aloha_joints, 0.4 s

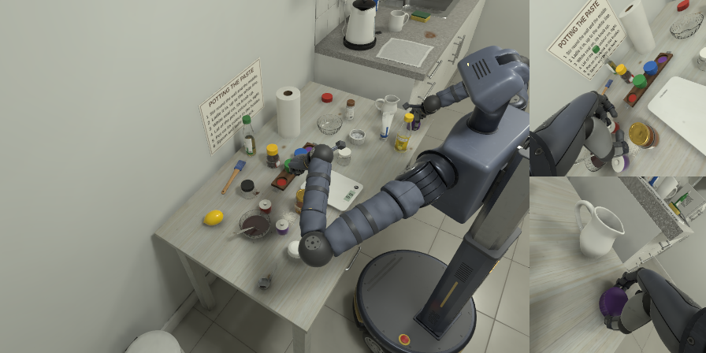R joints 82 75 -122 108 29 -58 110, 460 -460 770, 0 0 -100, 71 -71 0, 50, tips 15 14 125, 24 79 125, 6 79 125, -10 40 64, -21 39 58. L joints 35 70 -36 132 51 -76 48, 459 280 947, -1 1 -100, -100 9 1, 14, tips 17 -26 106, 18 -67 108, 7 -43 74, -10 -40 66, -21 -39 59. Torso joints 678. Base. Camera -204 929 1957, 55 -39 -73, -64 -76 -7
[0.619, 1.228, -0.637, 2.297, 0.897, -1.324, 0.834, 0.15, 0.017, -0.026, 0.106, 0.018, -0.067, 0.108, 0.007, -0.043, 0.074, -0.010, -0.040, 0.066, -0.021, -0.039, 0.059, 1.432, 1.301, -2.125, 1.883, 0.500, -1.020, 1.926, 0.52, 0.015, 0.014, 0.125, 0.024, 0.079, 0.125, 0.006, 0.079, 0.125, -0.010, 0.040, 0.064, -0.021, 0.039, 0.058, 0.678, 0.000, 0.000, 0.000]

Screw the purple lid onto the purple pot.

[0.619, 1.229, -0.636, 2.298, 0.897, -1.323, 0.834, 0.16, 0.017, -0.026, 0.106, 0.018, -0.067, 0.108, 0.007, -0.043, 0.074, -0.010, -0.040, 0.066, -0.021, -0.039, 0.059, 1.445, 1.315, -2.117, 1.897, 0.512, -1.032, 1.905, 0.36, 0.017, 0.049, 0.116, 0.022, 0.059, 0.121, 0.006, 0.060, 0.120, -0.010, 0.040, 0.059, -0.020, 0.040, 0.054, 0.678, 0.000, 0.000, 0.000]
